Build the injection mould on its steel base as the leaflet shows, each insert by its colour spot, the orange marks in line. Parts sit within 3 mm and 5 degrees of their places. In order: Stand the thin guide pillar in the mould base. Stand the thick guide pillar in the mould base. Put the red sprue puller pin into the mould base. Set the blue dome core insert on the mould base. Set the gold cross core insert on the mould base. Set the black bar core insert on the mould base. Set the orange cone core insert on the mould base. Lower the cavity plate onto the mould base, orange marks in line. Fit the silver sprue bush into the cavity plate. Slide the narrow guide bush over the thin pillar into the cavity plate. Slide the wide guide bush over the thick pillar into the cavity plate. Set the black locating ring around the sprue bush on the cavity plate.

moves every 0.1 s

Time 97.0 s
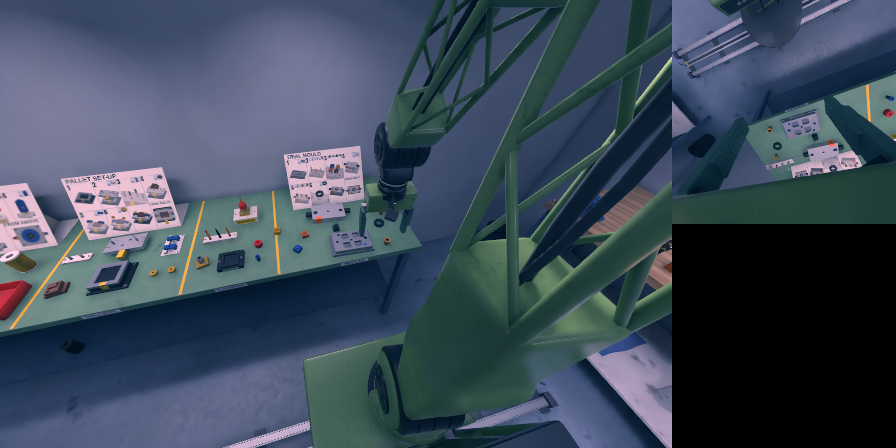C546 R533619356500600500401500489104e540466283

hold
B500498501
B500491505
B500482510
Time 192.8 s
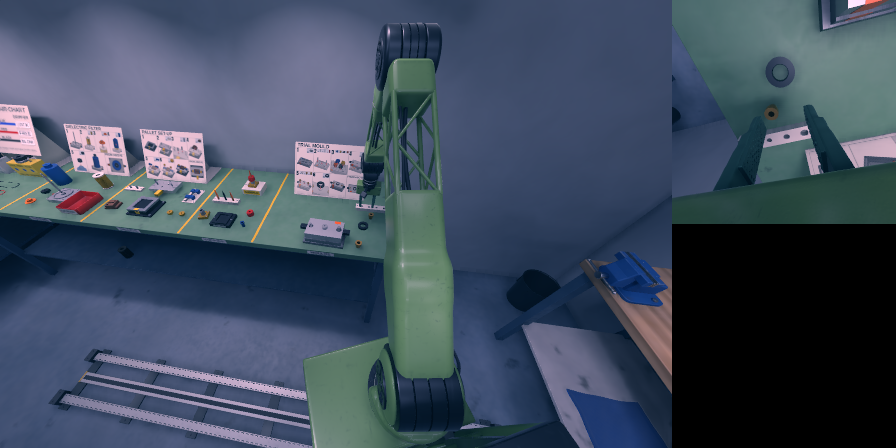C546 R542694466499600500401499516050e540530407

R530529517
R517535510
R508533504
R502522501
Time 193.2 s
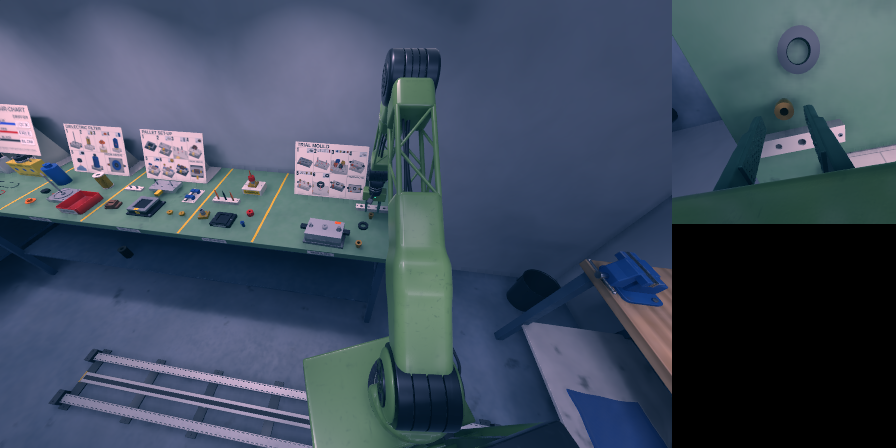C546 R549709470500600500401500516050e547542416

R501510500
R500503500
hold
hold
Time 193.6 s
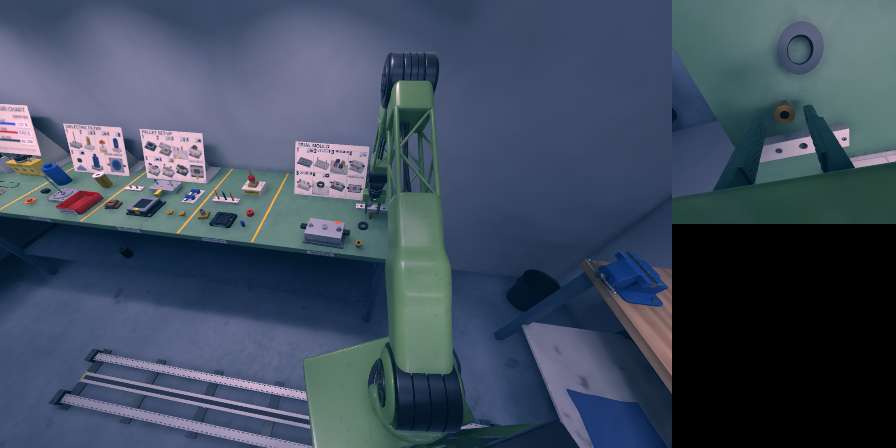C546 R549710470500600500401500516050e547544417

hold
R500508500
R499516501
R499515501
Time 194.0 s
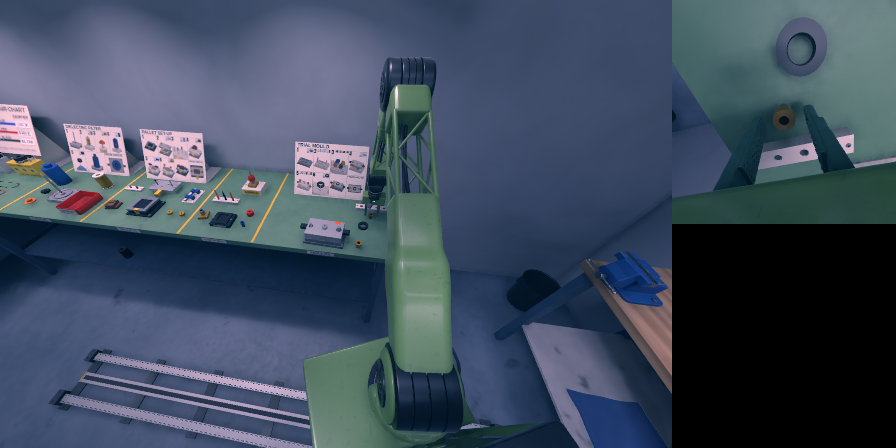C546 R549715470500600500401500516050e547547419

R500507500500500500460
R500502500500500500460
R500501501500500500460
R500500500500500500463
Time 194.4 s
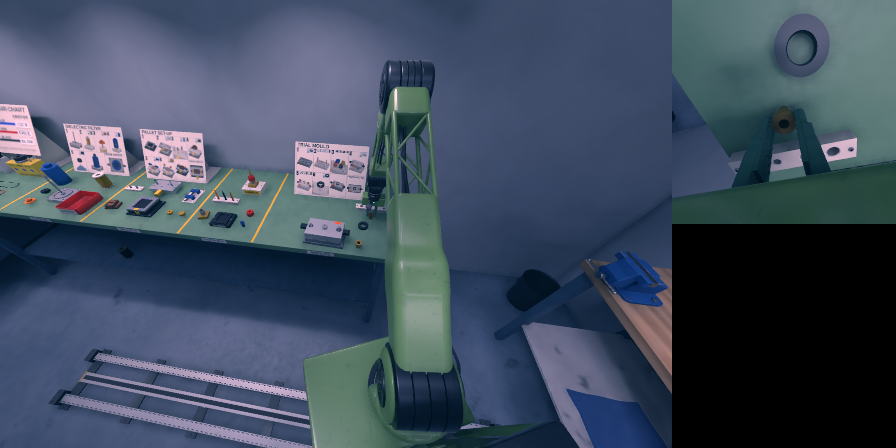C546 R549716470500600500401500516027e547548420

hold
hold
R500499500
R500491500
R500482500
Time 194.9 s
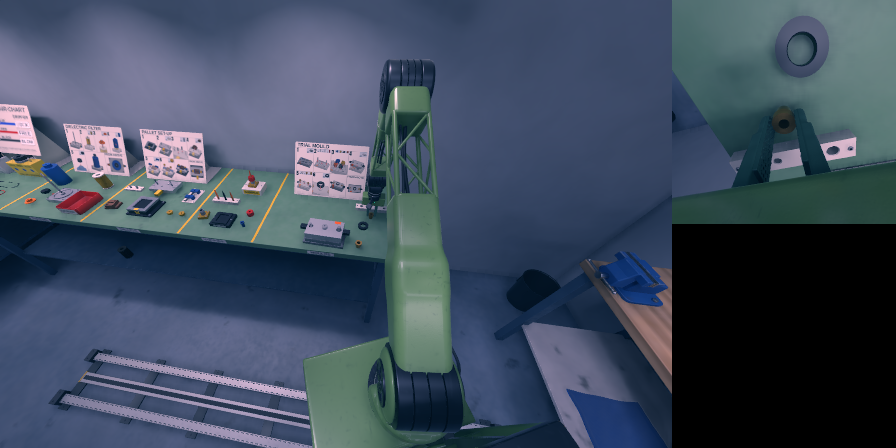C546 R549714470500600500401500516027e547547419

R499470500
R496460499
R488451495
R477448490
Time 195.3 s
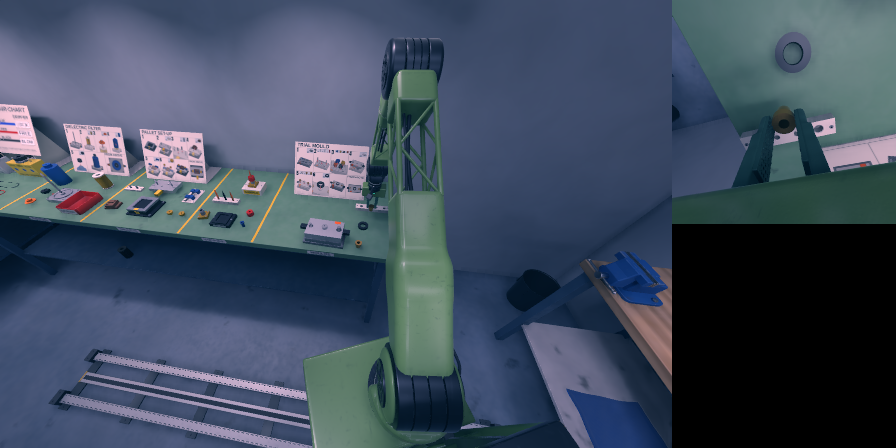C546 R546697469500600500401500516027e545534411

R461460484
R448477480
R441492478
R439498477
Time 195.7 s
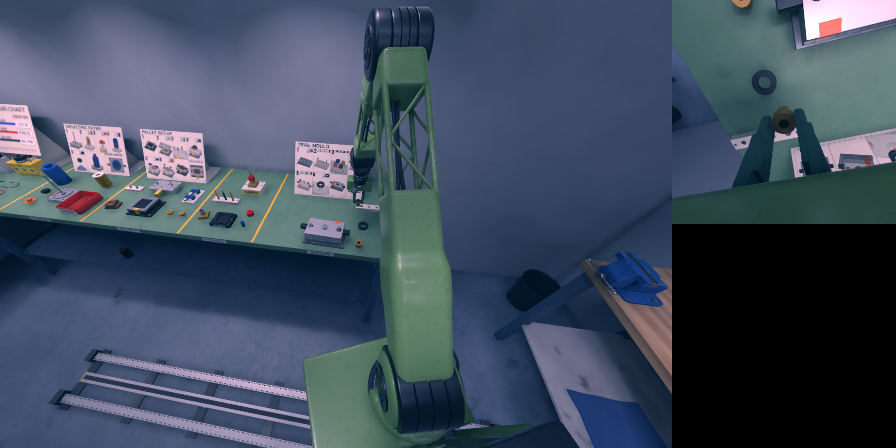C546 R526685461500600500401500516027e530523401

R439500477500500500500
R439500477
R440500476
R440500477
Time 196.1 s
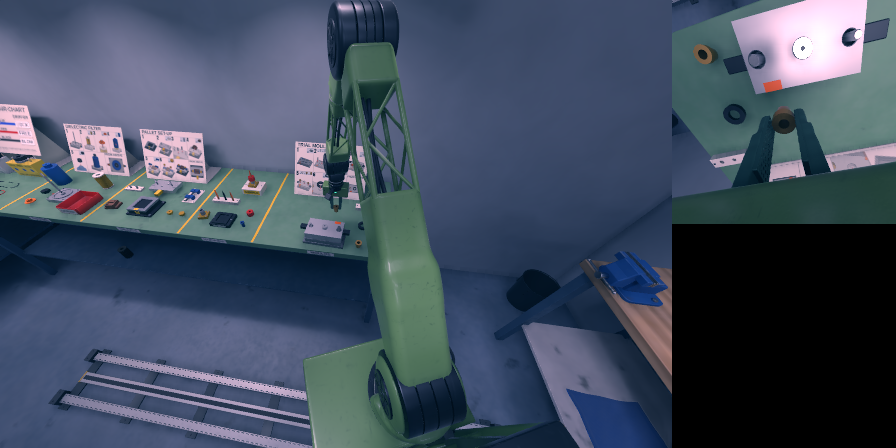C546 R499686451501600500401501516027e511521396

R440501477
R444504478
R457511483
R471517489
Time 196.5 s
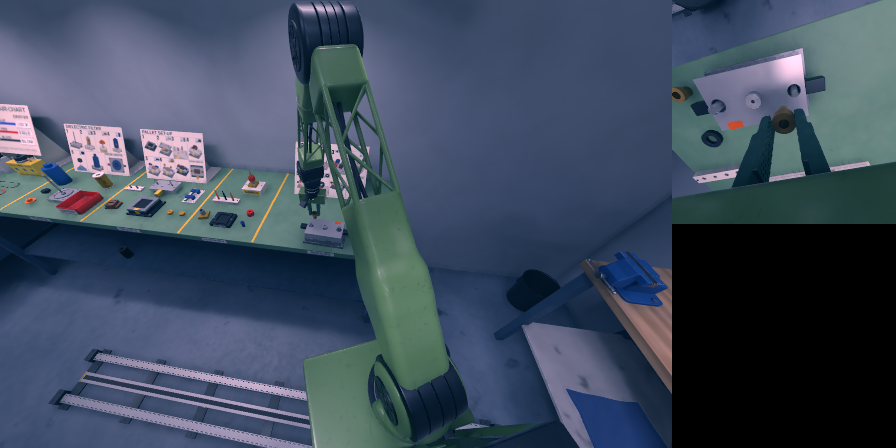C546 R475688442501600500401501516027e494522392

R486514495
R496507498
R500502500
hold
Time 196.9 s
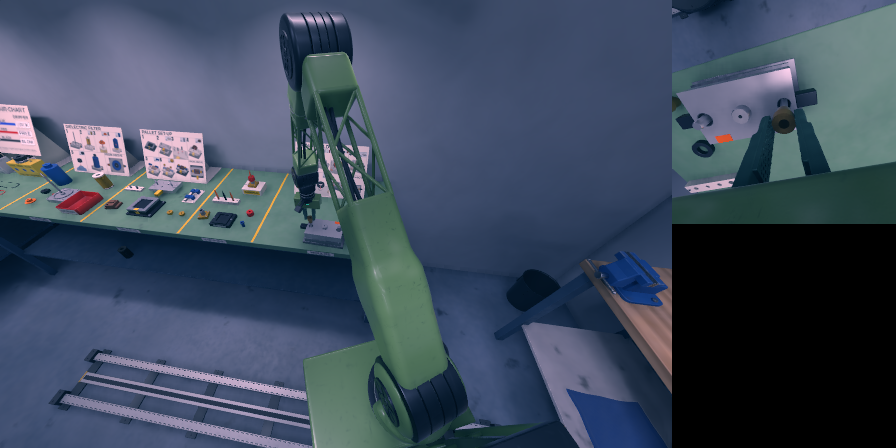C546 R471692441500600500401500516027e491525393

hold
hold
R501500500
R501502500
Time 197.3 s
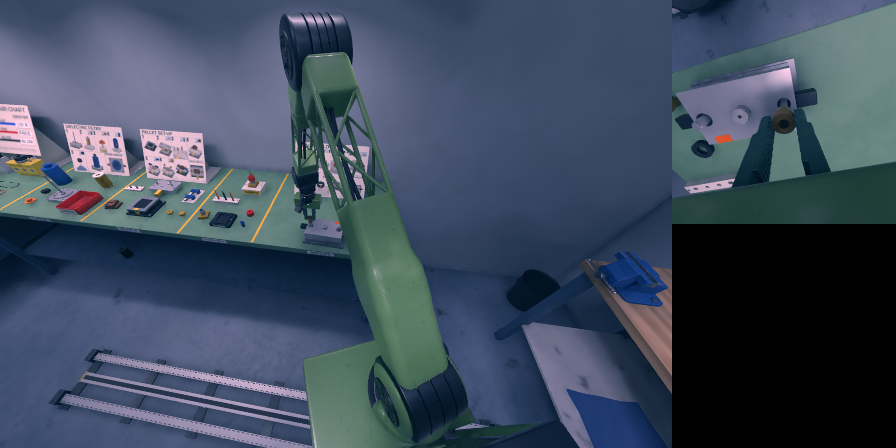C546 R471692441500600500401500516027e491525393

R500503500
R500503500
R500504500
R500505500
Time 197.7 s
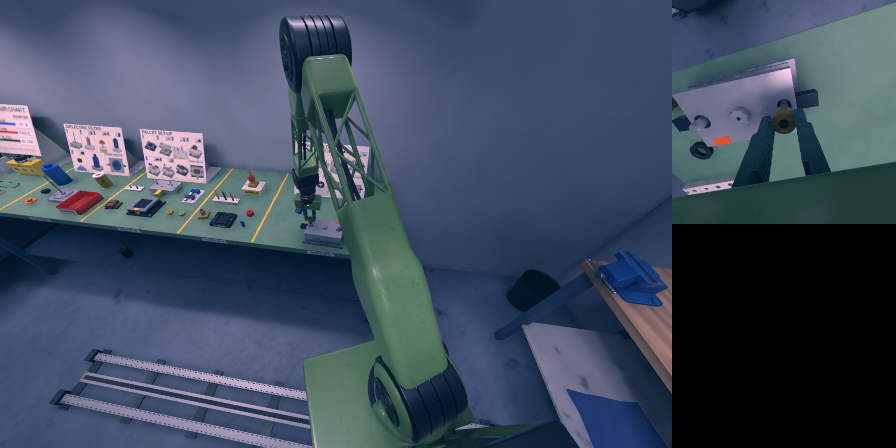C546 R471694441500600500401500516027e491526394

R500506500
R500505500
R500505500
R500505500
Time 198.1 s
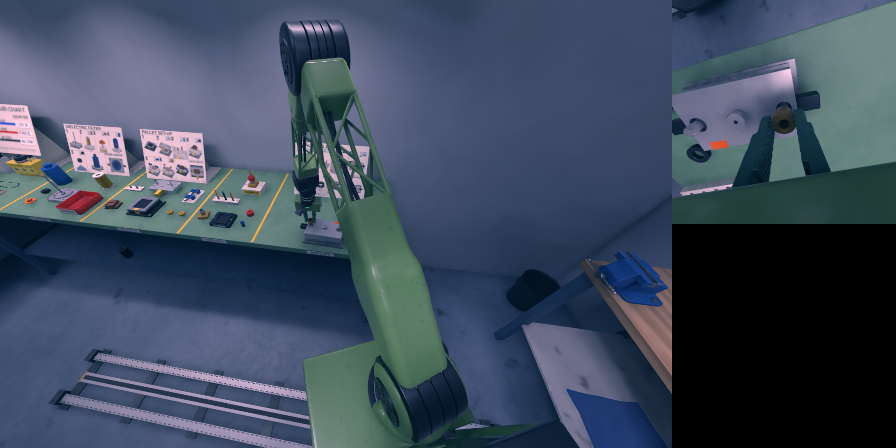C546 R471697441500600500401500516027e490528396

R500505500
R500505500
R500505500
R500505500
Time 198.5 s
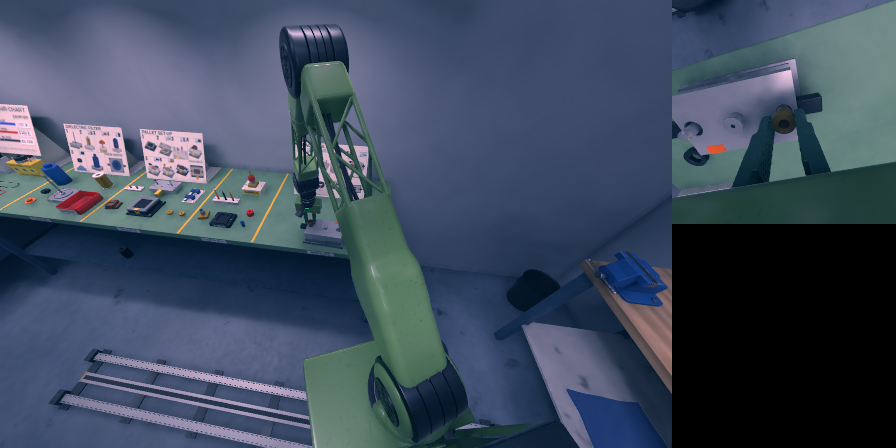C546 R471699441500600500401500516027e489530397

R500505500
R500505500
R500505500
R500505500
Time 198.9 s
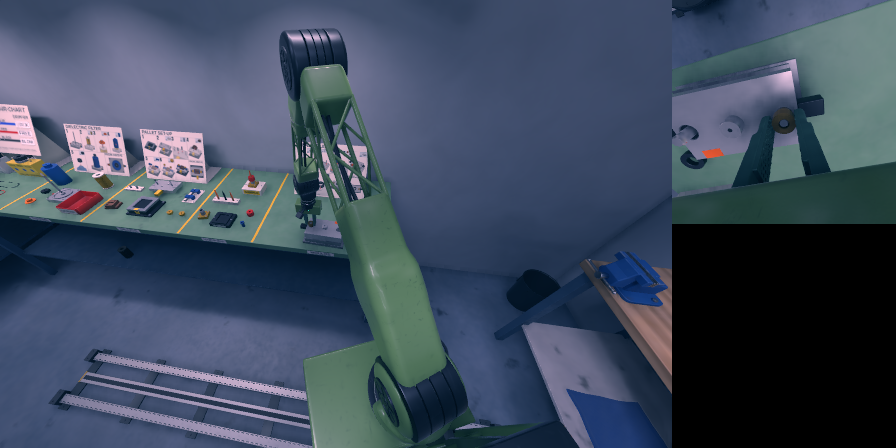C546 R471701441500600500401500516027e489532398

R500505500
R500505500
R500505500
R500503500
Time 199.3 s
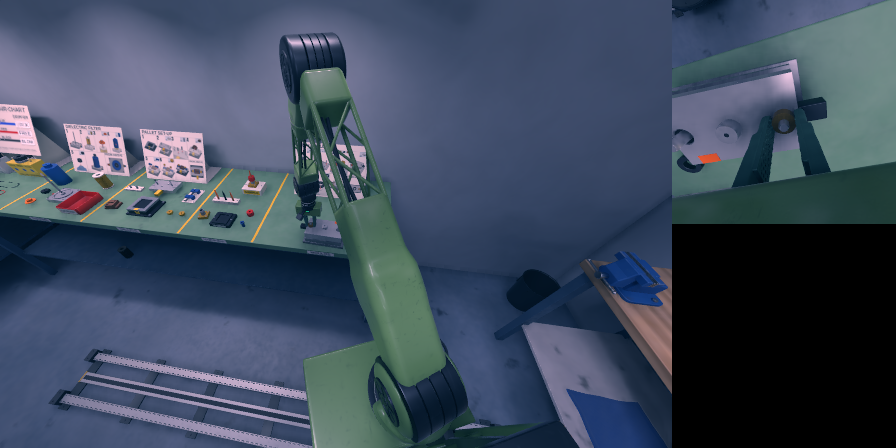C546 R471704441500600500401500516027e488533399

R500502500
hold
hold
R500500500
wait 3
R500500500500500500510
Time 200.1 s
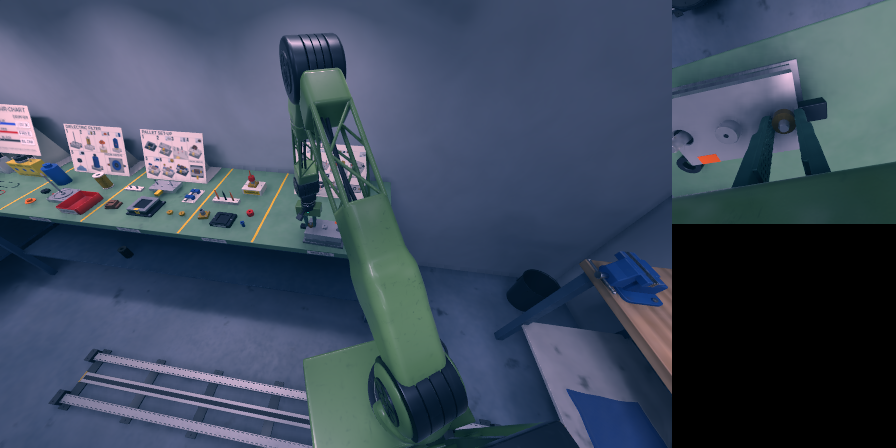C546 R471704441500600500401500516027e488534400

R500500500500500500509
hold
hold
R500497500
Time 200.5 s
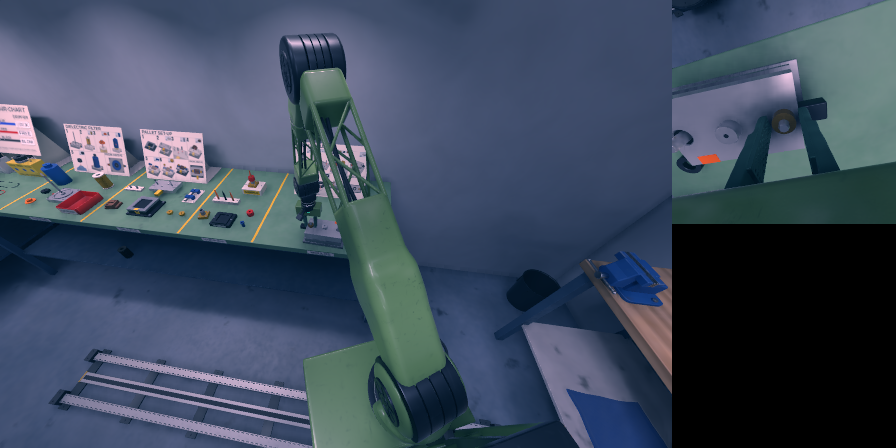C546 R471704441500600500401500516036e488534400

R500490500
R504481499500500500518
R513474496
R525475492
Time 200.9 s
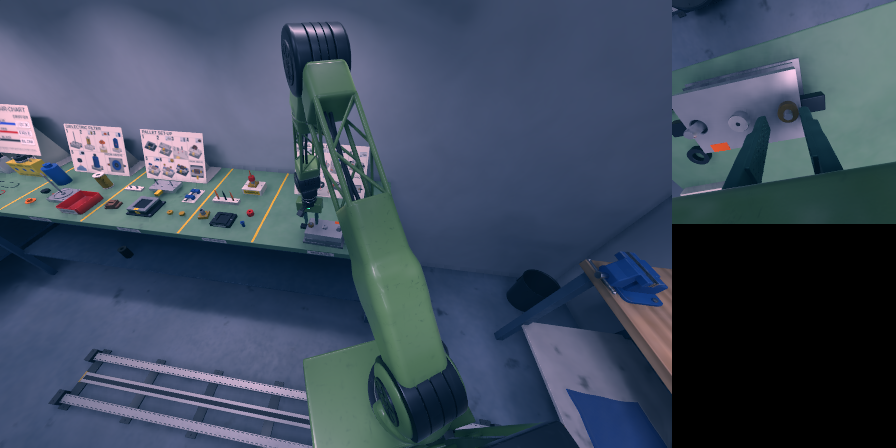C546 R473698440500600500401500516039e492527396

R541484486
R553493483
R557498481
R557499481
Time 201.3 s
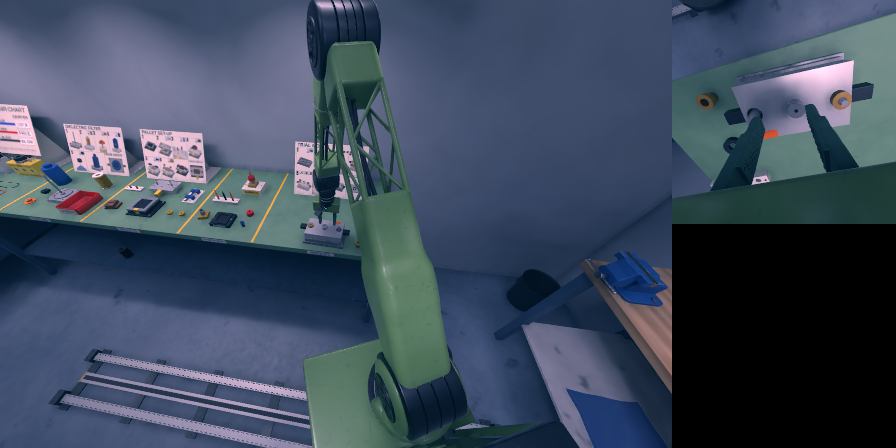C546 R495692433500600500401500516054e506520394

R557500481
R556503482
R552507483
R544514485
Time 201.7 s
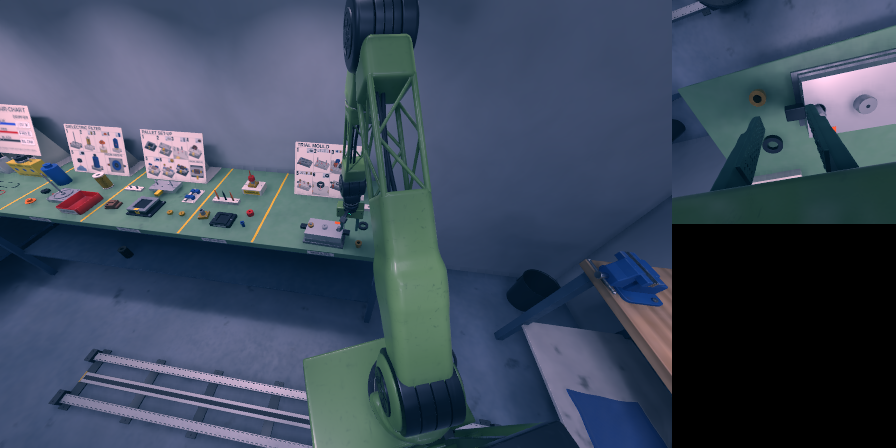C546 R519693425500600500401500516054e523518395

R531525489
R518532494
R507532498
R502526499
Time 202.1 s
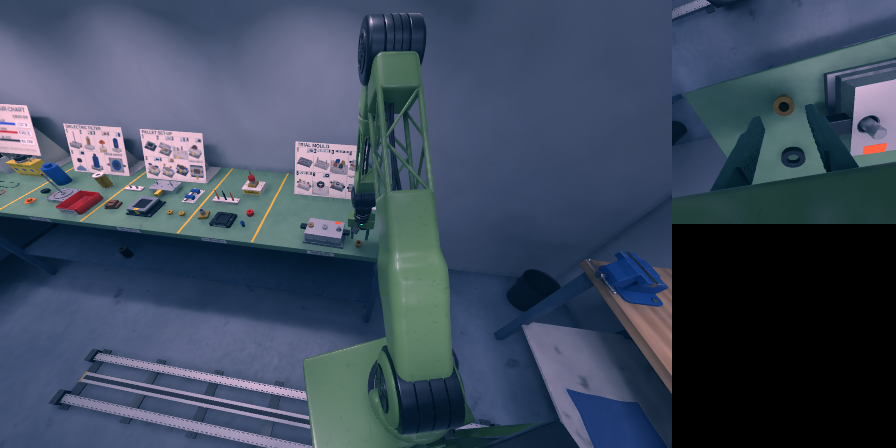C546 R528705421500600500401500516054e530528405

R500515500
R500506501
R500502500
hold
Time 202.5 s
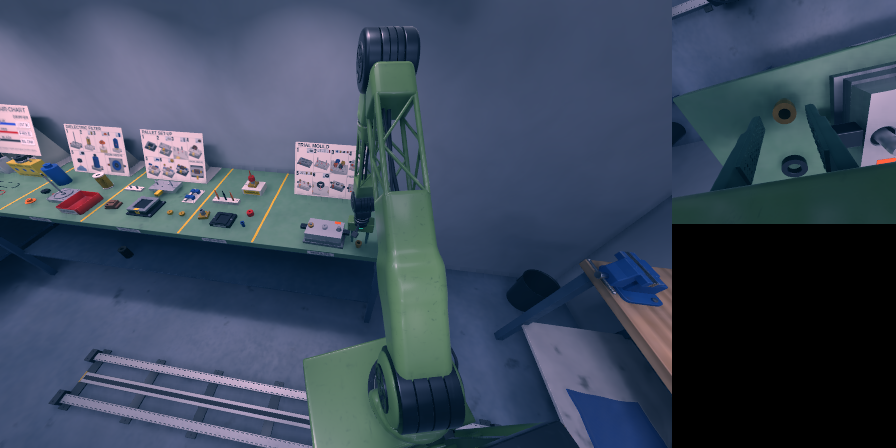C546 R529710422500600500401500516054e530532408

hold
hold
R500509500
R499517500
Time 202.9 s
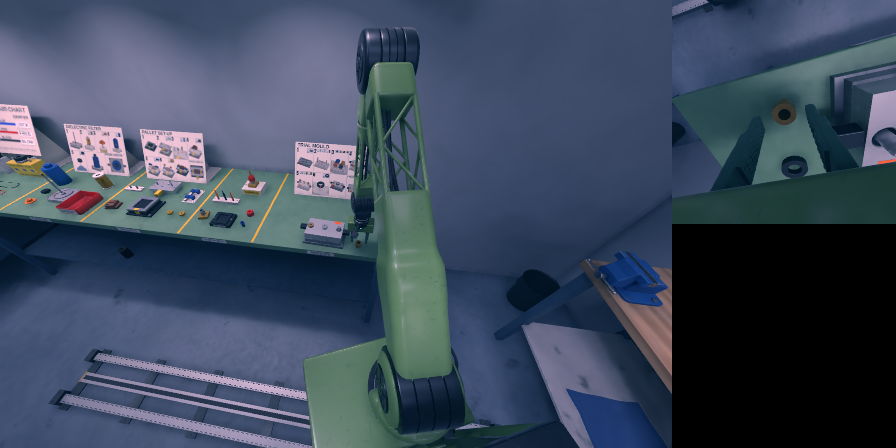C546 R528710422500600500401500516054e530533409

R499514501
R500506500500500500460
R501502500500500500460
R500501501500500500460
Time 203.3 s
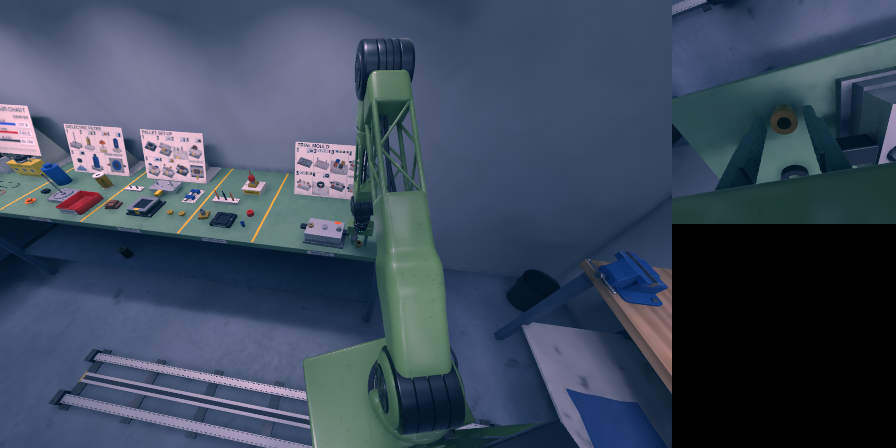C546 R528715422500600500401500516042e529537412

R500500500500500500460
R500500499500500500469
R500500500
R500498500
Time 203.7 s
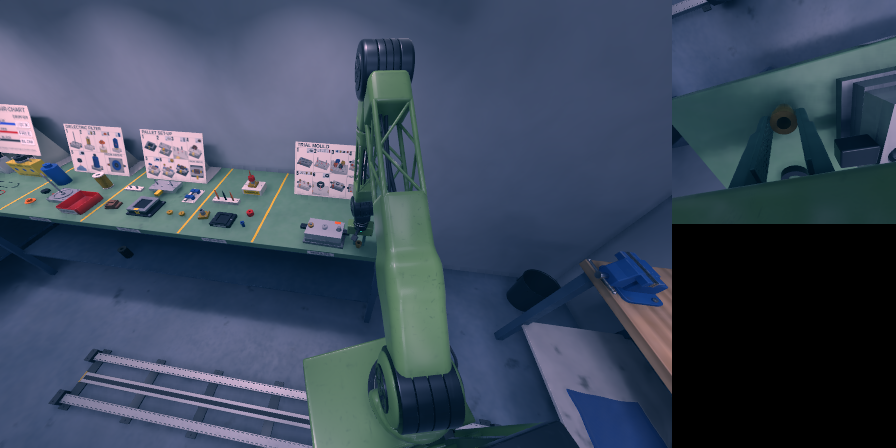C546 R528715421500600500401500516031e529537412

R500492500
R500485500
R500476500
R500469500
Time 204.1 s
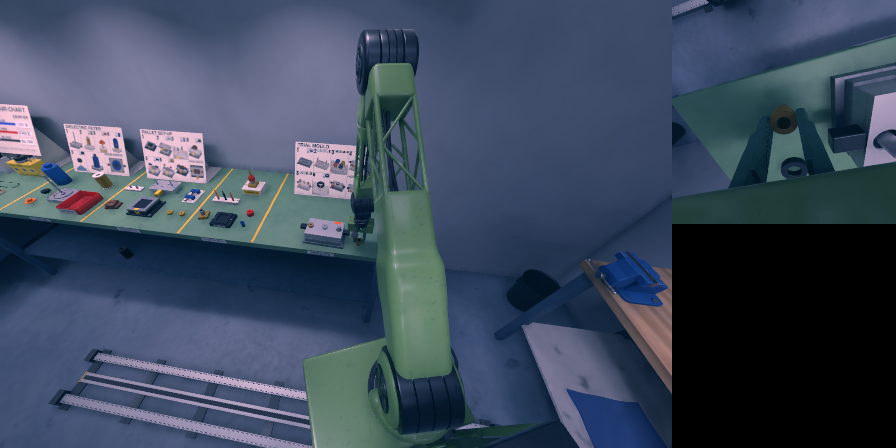C546 R528709422500600500401500516031e530531407

R500461500
R497456502
R484457508
R469464516
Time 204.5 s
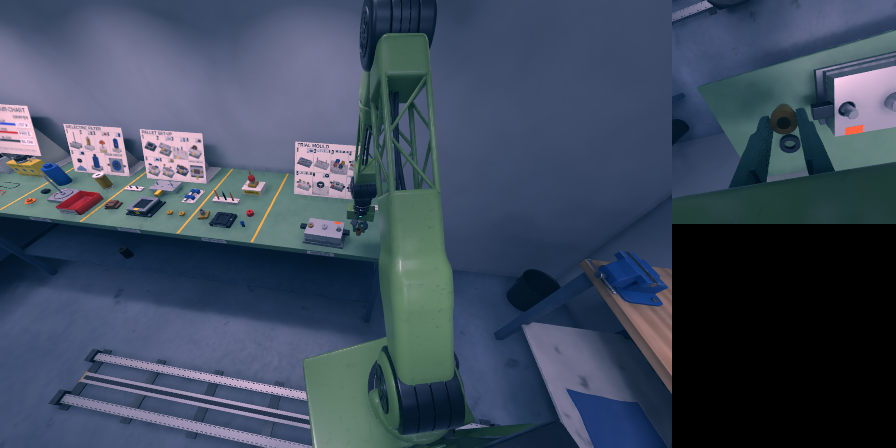C546 R525691423500600500401500516031e528516394

R457480522
R455497524
R464510520
R477517512
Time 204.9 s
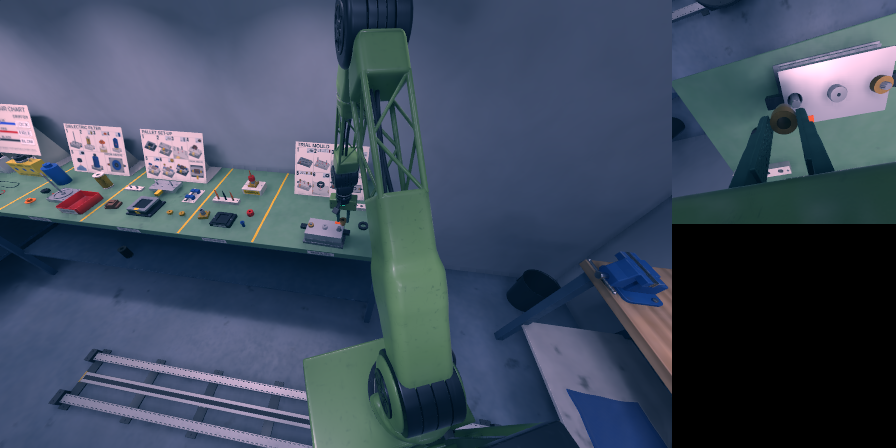C546 R508688432500600499401501516031e516516392

R489514505
R497508502
R500503500
hold
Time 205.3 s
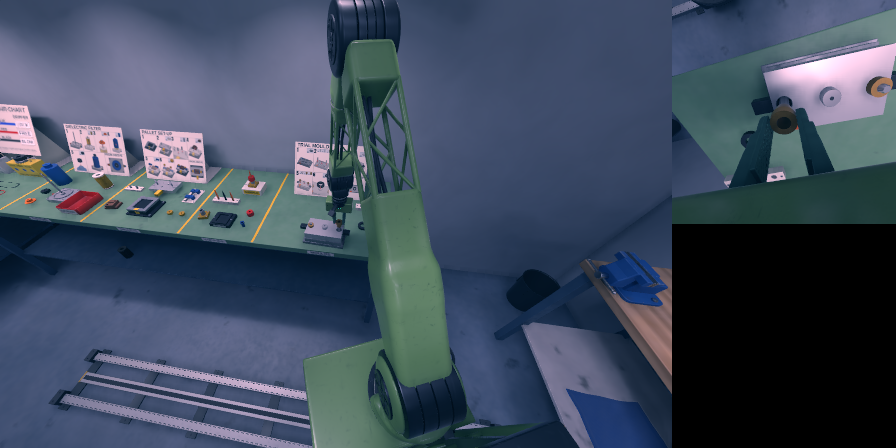C546 R505692434500600500401500516031e514520396

hold
hold
hold
R500501500
R500502500
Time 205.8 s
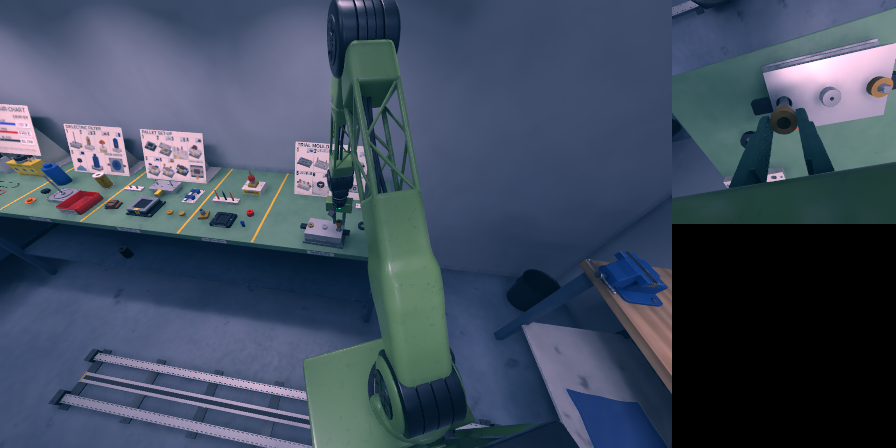C546 R505692434500600500401500516031e514520396

R500504500
R500505500
R500505500
R500504500
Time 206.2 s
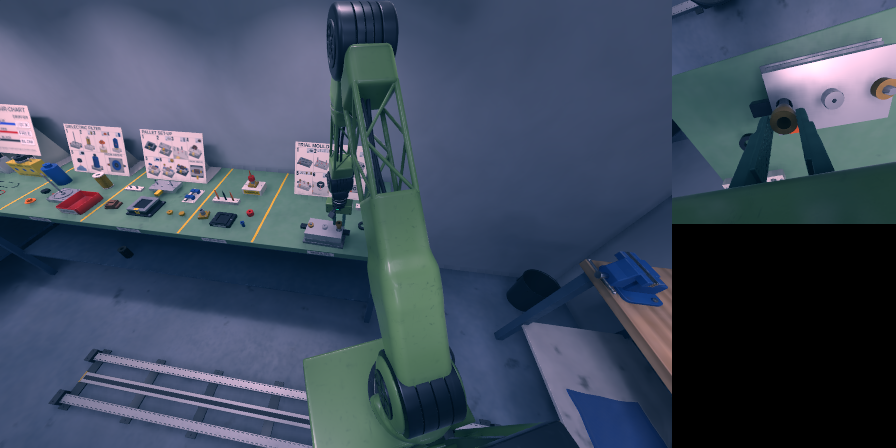C546 R505695434500600500401500516031e513522397

R500505500
R500505500
R500505500
R500505500
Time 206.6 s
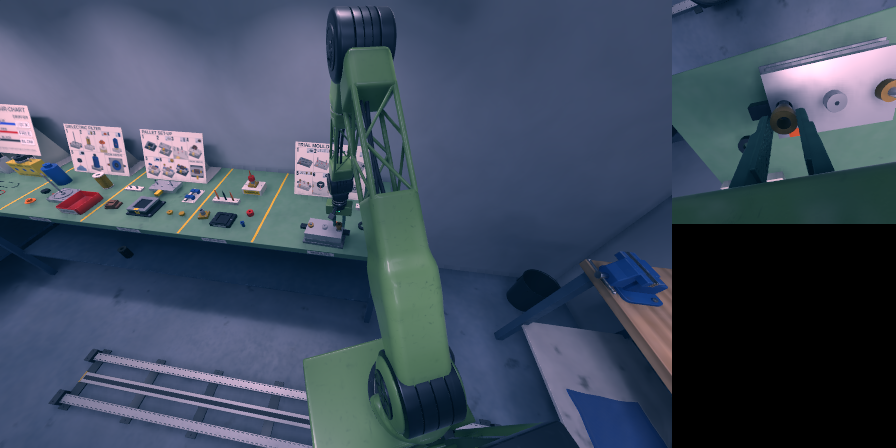C546 R505697434500600500401500516031e513523399

R500505500
R500505500
R500505500
R500505500
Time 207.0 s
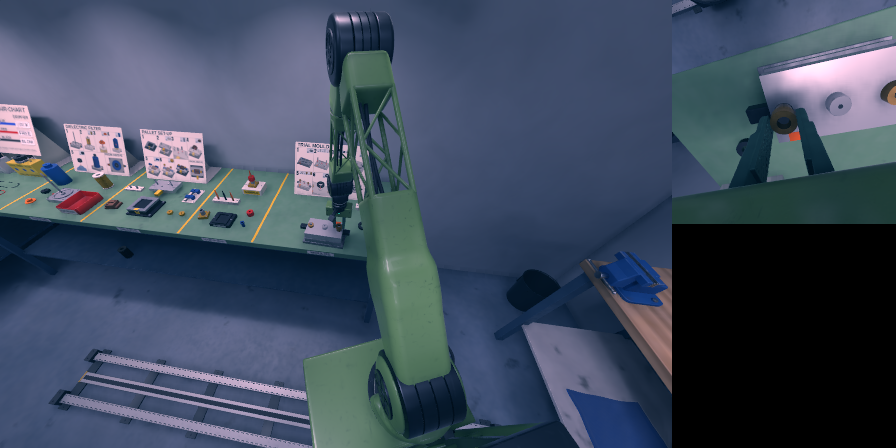C546 R505699434500600500401500516031e513525400

R500504500
R500504500
R500505500
R500506500
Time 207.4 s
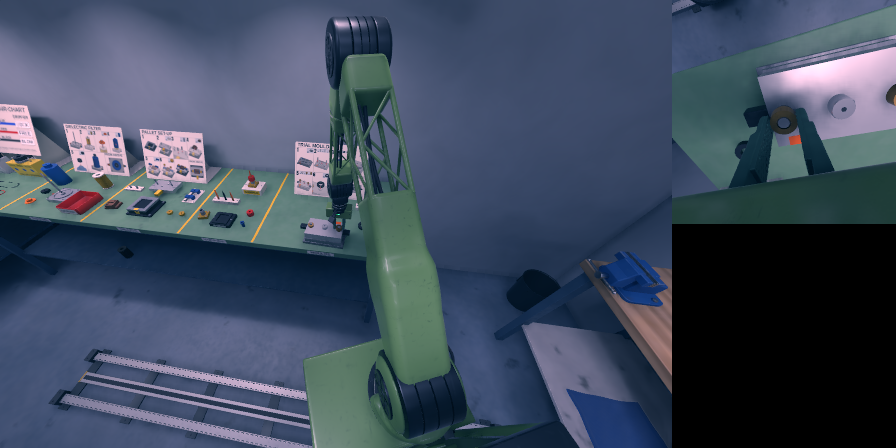C546 R505702434500600500401500516031e512527402

R500505500
R500505500
R500504500
hold
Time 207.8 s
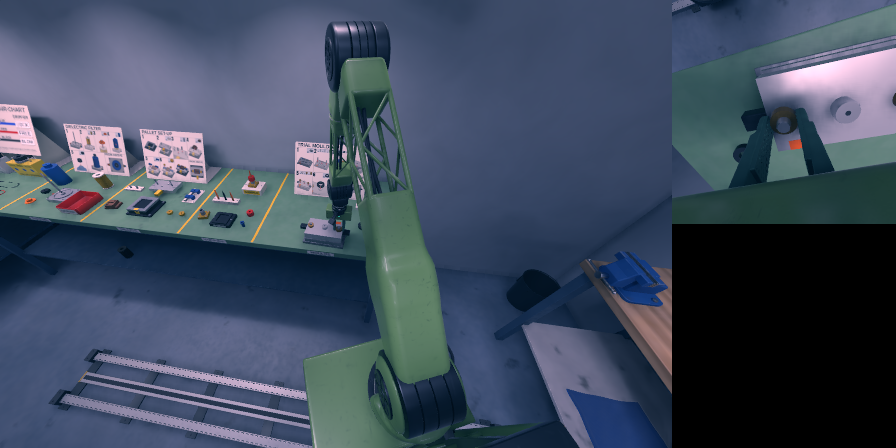C546 R505703434500600500401500516031e512529403

hold
R500501500500500500510
hold
hold
hold
